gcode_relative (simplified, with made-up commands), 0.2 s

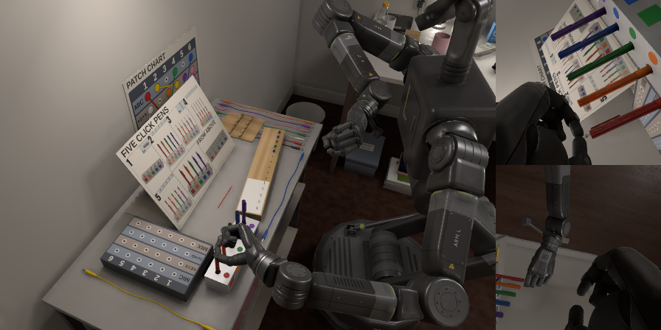R 343 187 1059, 86 36 -36, -29 93 23, 4, tips 17 33 106, 18 61 108, 6 43 74, -10 40 66, -21 39 60. L 588 440 946, 97 0 -23, 0 100 -3, 0, tips 18 -37 106, 20 -52 108, 6 -44 68, -10 -41 61, -21 -40 55. Base. Camera 441 916 1695, 10 -71 -70, -99 -14 0

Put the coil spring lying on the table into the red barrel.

T2 G91 G1 X0.0 Y-0.1 Z-1.9
T2 M100 (thumb) 0.0 2.5 1.5
T2 M100 (index) 0.5 -2.3 1.9
